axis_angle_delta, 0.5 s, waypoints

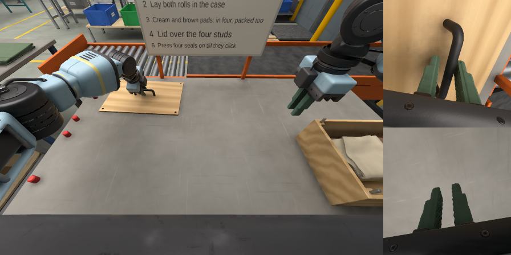R 472 -291 204, -1 0 -100, -100 2 1, 15. L 764 245 35, 41 -2 -91, 91 -6 41, 22. Base. Head 0 53. Camera 196 0 479, 60 0 -80, 0 -100 0

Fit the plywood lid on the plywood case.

right position: 0.0 0.0 0.0; rotation: -0.20 -0.13 -0.97 0.8
left position: 0.0 0.0 0.0; rotation: 0.53 0.82 0.24 0.1; gripper: 0.0
base: 0.0 0.0 0.0
head: -0.4 0.0
